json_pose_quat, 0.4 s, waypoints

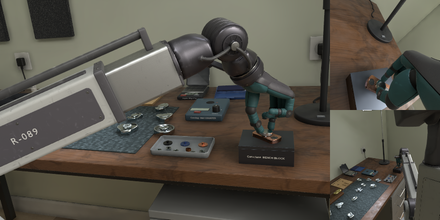R 506 -469 69, 0 1 -100, 81 -58 0, 3, tips 15 32 120, 16 61 121, 7 37 87, -9 32 79, -18 32 70. Base. Camera -171 -635 348, 81 50 -31, 49 -86 -10
{"arm": {"position": [0.506, -0.469, 0.069], "rotation": [0.004, -0.889, -0.458, -0.003], "gripper": 0.003, "thumb": [0.015, 0.032, 0.120], "index": [0.016, 0.061, 0.121], "middle": [0.007, 0.037, 0.087], "ring": [-0.009, 0.032, 0.079], "little": [-0.018, 0.032, 0.070]}, "base": [0.000, 0.000, 0.000]}

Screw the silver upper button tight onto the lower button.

{"arm": {"position": [0.506, -0.469, 0.065], "gripper": 0.007, "thumb": [-0.001, 0.030, 0.122], "index": [0.030, 0.064, 0.122]}}
